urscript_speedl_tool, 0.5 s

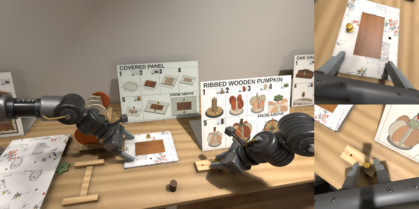R 230 520 307, -39 86 32, 64 0 77, 36. L -111 534 381, 58 81 7, 12 0 -99, 100. Base. Camera 560, 0 62 79, 100 0 0

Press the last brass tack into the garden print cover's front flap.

speedl(in_tool([-0.001, 0.000, 0.002, 0.01, -0.01, 0.01]), a=5) # right
rq_move(255) # right
speedl(in_tool([0.000, 0.000, 0.000, 0.00, 0.00, 0.00]), a=5) # left
rq_move(23) # left
set_base([0.000, 0.000, 0.000])
